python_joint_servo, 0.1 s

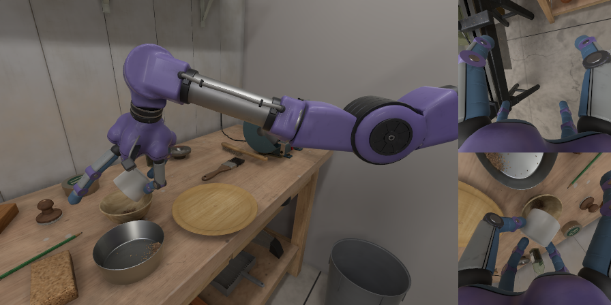R joints 63 -3 44 19 -105 64, 866 -272 131, 34 -20 -92, 80 -46 39, 68, tips 0 -38 179, 140 0 161, -1 50 181, -32 0 179. L joints 17 109 134 -115 92 -66, 467 413 332, 41 15 -90, 15 -98 -9, 195, tips 0 110 179, 110 0 179, 0 -110 179, -110 0 179. Camera 565 177 402, 16 -91 -38, -98 -18 1
right.servo_j([1.093, -0.059, 0.765, 0.333, -1.840, 1.123])
right.gripper.move(0.068)
right.move_thumb(0.000, -0.038, 0.179)
right.move_index(0.140, 0.000, 0.161)
right.move_middle(-0.001, 0.050, 0.181)
right.move_ring(-0.032, 0.000, 0.179)
left.servo_j([0.288, 1.904, 2.332, -2.011, 1.607, -1.160])
left.gripper.move(0.195)
left.move_thumb(0.000, 0.110, 0.179)
left.move_index(0.110, 0.000, 0.179)
left.move_middle(0.000, -0.110, 0.179)
left.move_ring(-0.110, 0.000, 0.179)

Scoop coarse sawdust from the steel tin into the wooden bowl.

right.servo_j([1.037, -0.053, 0.882, 0.458, -1.945, 1.307])
right.gripper.move(0.053)
right.move_thumb(0.000, -0.024, 0.174)
right.move_index(0.140, 0.000, 0.160)
right.move_middle(-0.001, 0.030, 0.175)
right.move_ring(-0.032, 0.000, 0.178)
left.servo_j([0.289, 1.901, 2.333, -2.014, 1.612, -1.162])
